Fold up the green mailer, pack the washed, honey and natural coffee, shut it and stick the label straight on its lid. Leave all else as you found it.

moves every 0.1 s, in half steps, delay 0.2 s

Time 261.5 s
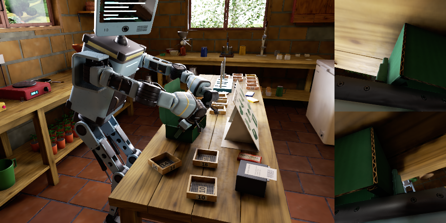C521 R511657549448583519454492411012e479580501 L540657601455585527460507409012e517586642

R496504500498500505533 L495506503504502503533
R499494503501498502500 L495494503503504507500
R500480504503496501500 L496478502503508510500
R504472503502496495500 L500466500499506503500
R509466500500498487500 L502462499492502493500
R514450497497500479500 L504450498486500485500
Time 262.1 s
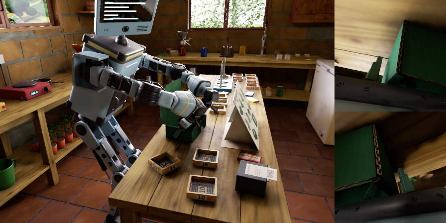C521 R511654549448583519456493410045e479577500 L539654601453583529456506410045e518584643

R520432495493500472500 L508434494481500478500e525446575
R522422491489498468500 L514422489480502472500
R523420487488500470540 L517418489483500470500
R529436455490504480500 L506404499489498477500
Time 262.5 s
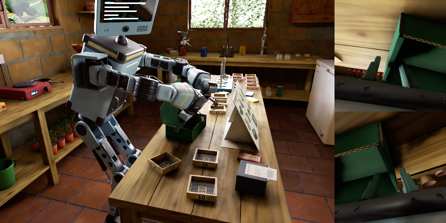C521 R515642549464592516456498410045e476566494 L541642600465592519456502410045e523574657

R536456418495508489500 L492390515491494482500e504434558
R537476398497512495500 L480386523494492483500e499430563
R536488391498512496500 L477384527494492483500e494434561
R536504391496512497500 L475388530494492483500e490438556
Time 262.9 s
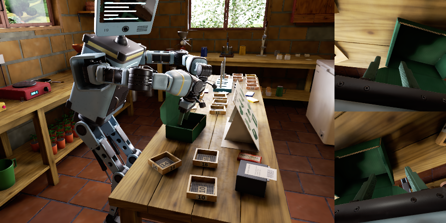C521 R522629536477597511452499412082e471559487 L541620602482598510459502409045e524560670

R539508392496512497500 L476384529492490479500
R535522394496512497500 L474392533492490479500
R535528394496512497500 L472390534492490479500
R532534402496512495500 L470396535491490478500e473444553
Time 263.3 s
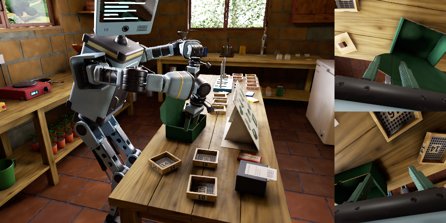C521 R530630513480597511444498417085e468561484 L536595608497600504465503406045e521547682

R530538414497510495500 L471408536491490478500e472450547
R521536434498506496500 L475430532493490481500e475462539
R517530456497504499500 L481454525495492485500
R510520480497502499500 L489478514
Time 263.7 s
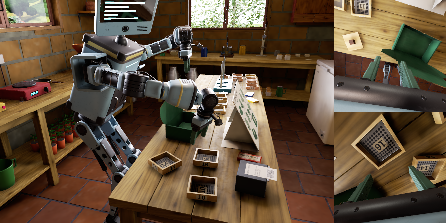C521 R536637493484598511438499422085e470567486 L529574616514599498473502404045e515537693

hold
hold
R500500500 L502502499500500500500
hold
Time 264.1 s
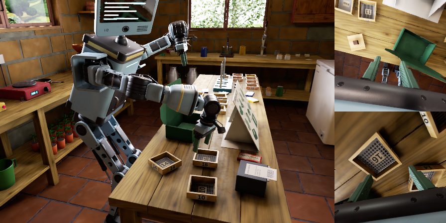C521 R538640489485598510437498423085e471568488 L527570618519598497475501403045e514535695

L500500500
hold
R498500501
hold
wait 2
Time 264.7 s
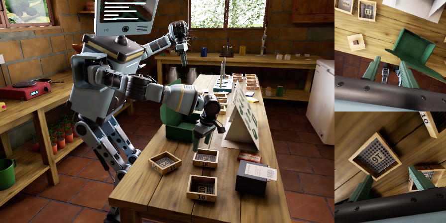C521 R538640489485598510437498423085e471568487 L527570618519598497475501403045e514535695

B502499502
B510494508
B523487518
R505504497 B535481527
B544476534
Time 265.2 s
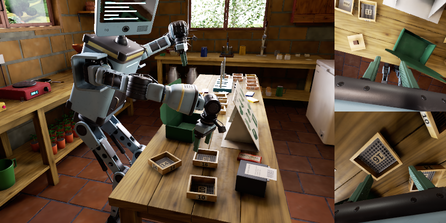C521 R541639490485598510438498422085e478568485 L529569619519598497477501403045e515535694

R504504498 B551472538
B554471540
B553471540
B548474537
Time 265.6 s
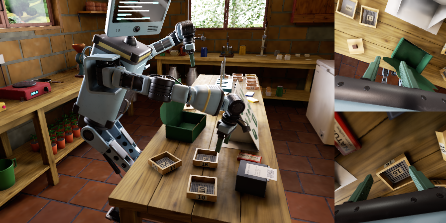C521 R570639489484598508446498416085e509568478 L544570615519598499487501401045e523535689

B540478531
B530483524
B518490514
hold
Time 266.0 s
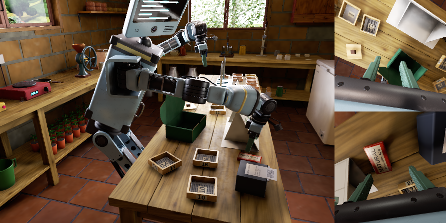C521 R599640491482598507455498411085e536568474 L560570614519598501497501400045e530535686

hold
hold
hold
hold
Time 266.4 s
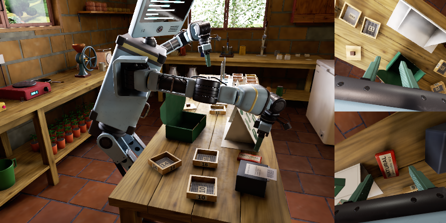C521 R602639492483598506457498410085e538568474 L562570614519598501499501400045e530535685

hold
hold
hold
hold
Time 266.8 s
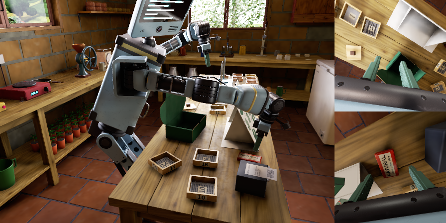C521 R603640491483598506457498410085e538568474 L562570614519598501499501400045e530535685

hold
R494514505 L493522495502504504505
R488528512502500499500 L484550490502510508500
R481548520 L476580483502516513500
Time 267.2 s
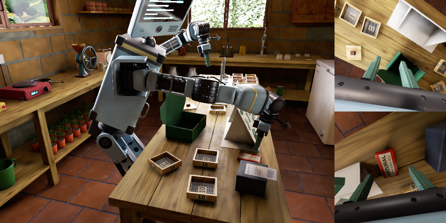C521 R603640492483598506457498410085e538568474 L562570614519598501499501400046e531536685

R479558521503500501500 L470598479503520514500e518542496
R482570518 L464610475503522514500e521546492
R490570512 L464610475503522514500e521552488
R494556505 L464610477503522516500e523554480
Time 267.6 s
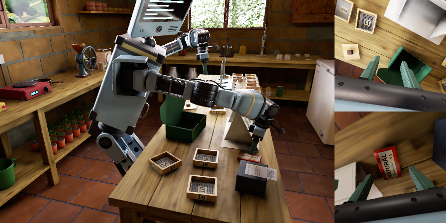C521 R599650496482598508457499410085e537574473 L556588611510599501486503401050e535545684

R500534500501500497463 L466606476503522516500
R500520500 L464610477502522517500
R500508500500500500500 L464610477502522517500
L464608477503520516500
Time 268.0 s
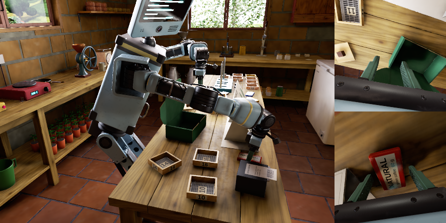C521 R597661497483598508457500410075e537579475 L549612605498600503470503405050e539557680

L468604480503520514500e515558466
L477586489502512508500e507544479
L487566500e501534493
L491558504e496530502
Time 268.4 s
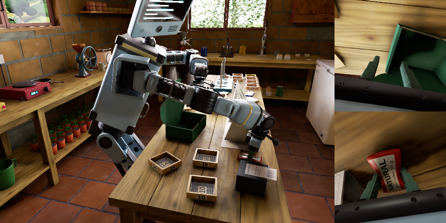C521 R598661497483598508457500410048e537579475 L542634601488599506456500410050e542570673

L492556506
L495542503
L496528502
L498512501
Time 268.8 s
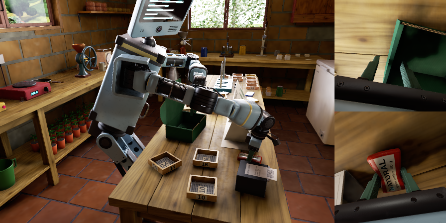C521 R598661497483598508457500410048e537579475 L540647602487599506455500410050e542576673

hold
hold
hold
R500476500 L500500500
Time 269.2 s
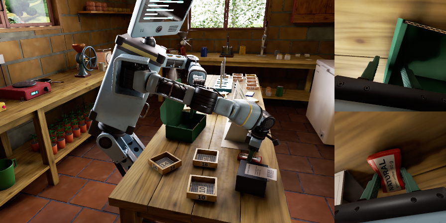C521 R598661497483598508457500410048e537579475 L539649602488599506456500410050e541577673

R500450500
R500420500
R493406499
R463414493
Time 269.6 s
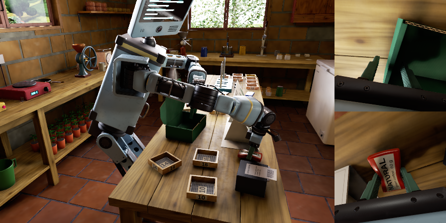C521 R597652497483598508457500410048e536573472 L539649602488599506456500410050e541577673

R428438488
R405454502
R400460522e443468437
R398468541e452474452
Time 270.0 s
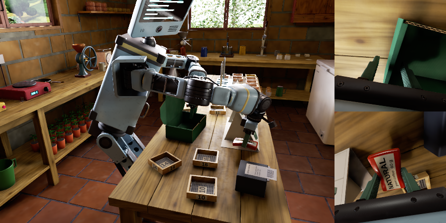C521 R584637496483598508457500410048e527564458 L539649602488599506456500410050e541577673

R401476553e464484466
R404482562e473488477
R411484568
R414488575
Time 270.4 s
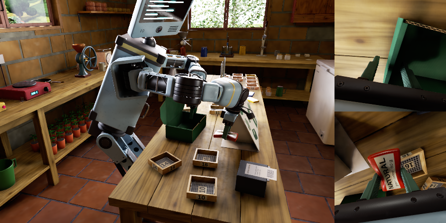C521 R563631506483598508457500410048e518560449 L539649602488599506456500410050e542577673

R417492580
R421494585
R423498589e535494532
R428500590e545494543
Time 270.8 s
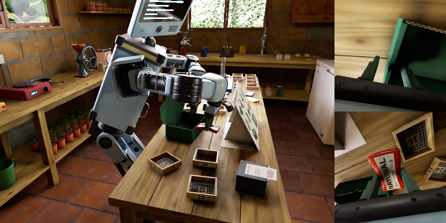C521 R545630523483598508457500410048e520559451 L539649602488599506456500410050e542577673

R432502593e552498552
R435504596e558502570
R438508597e561504579
R444508596503502501500e556508588
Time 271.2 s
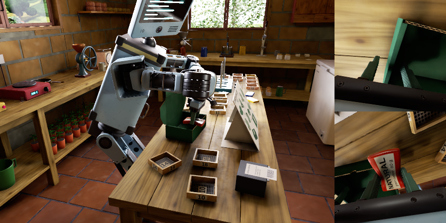C521 R530630542483598507457499410048e531558463 L539649602488599506456500410050e542577673

R452510588e549512587
R463508571
R475508550
R488504526
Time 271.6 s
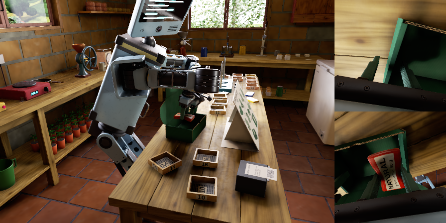C521 R520632560483598508456500410048e542560481 L539649602488599506456500410050e541577673

R497502508
hold
hold
hold
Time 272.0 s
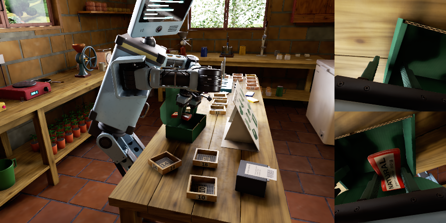C521 R518633563483598508456500410048e543561485 L539649602488599506456500410050e541577673

hold
R498516496 L500494500498500501500
R497538493 L500488500495500503500
R496562491 L502480499491500504500
R497578493e500544504 L502474499489500505500
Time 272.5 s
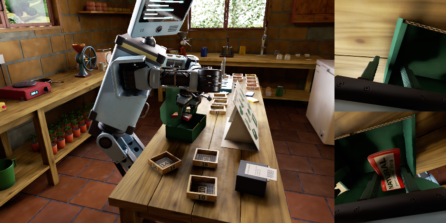C521 R518635563483598508456500410048e543564485 L539648602487599505456499410050e541577674

R498586496 L499472498489500505500
R499584498 L499472498489500505500
R500564500 L499474498489500505500
R500544500499502498514 L501476497491500504500
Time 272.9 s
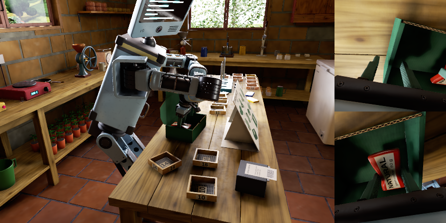C521 R518652562482598509456500410048e543574486 L539643602484599498456490411050e539575679

R500520500 L500482500493500503500
R500506500500500500500 L500488500495500503500
hold
hold
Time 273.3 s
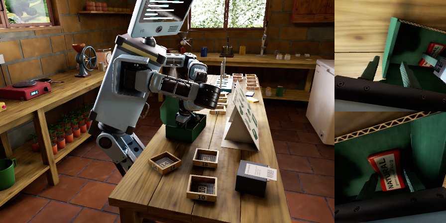C521 R518660562483598508455500410062e542579487 L539638601481598491456484412050e538574682

L500500500
hold
R500496500
R500484500
R500466500e504472498
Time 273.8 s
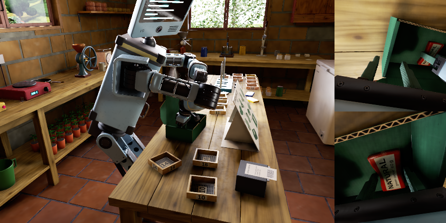C521 R518660562483598509456500410062e542578487 L539638601480598491456483412050e538574682

R500446500
R500428500
R500422500
R499424494499500503497
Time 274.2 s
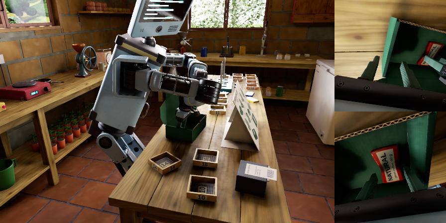C521 R518649562483598508456500410062e543571485 L539638601480598491456483412050e538574682

R491448467501500515500e483468455
R483474437502500528497e466488425
R480496432503502534500
R479510443506502535497
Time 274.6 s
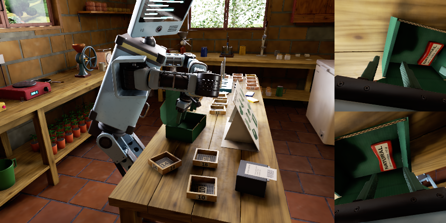C521 R516637555473596509456496410056e539564476 L539638601480598491456483412050e538574682

R482536471509502533500
R481562494510502531497
R479576503506502526500
R478574504503502521497
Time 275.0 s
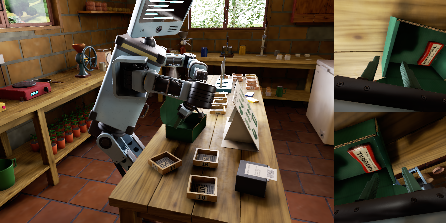C521 R511644548451586516456491411050e533574466 L539638601480598491456483412050e538574682

R486556503501502511500
R494538501500500504497
R500524500
R500526500500500500497
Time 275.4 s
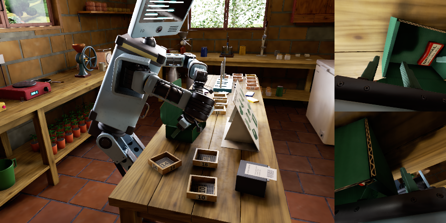C521 R508656549443580517456488411044e532583468 L539638601480598491456483412050e538574682

R500530500
R497532499500500504497e502514508
R496534500
R494536501501500511497
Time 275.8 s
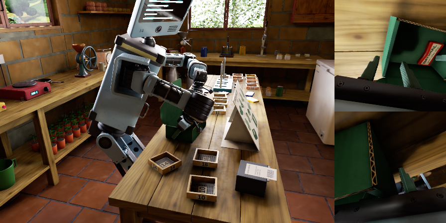C521 R509657549447583517455489411038e533582469 L539638601480598491456483412050e538574682

R494536501
R491536500503498514497
R491534500
R491534500504498518497
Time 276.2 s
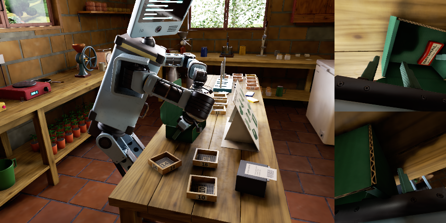C521 R510658549450585516455490412032e533582469 L539638601480598491456483412050e538574682

hold
R489534501502498519497
hold
R489534501503498521497
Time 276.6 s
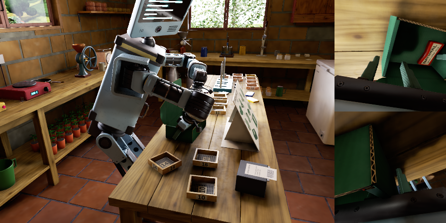C521 R510658549450585516454490412026e533582469 L539638601480598491456483412050e538574682

hold
R489534501502498519497
hold
R489532501504498518497
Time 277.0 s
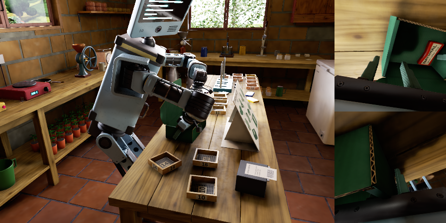C521 R510658549450585516454490412020e533582469 L539638601480598491456483412050e538574682

hold
R489532501503498521497
hold
hold
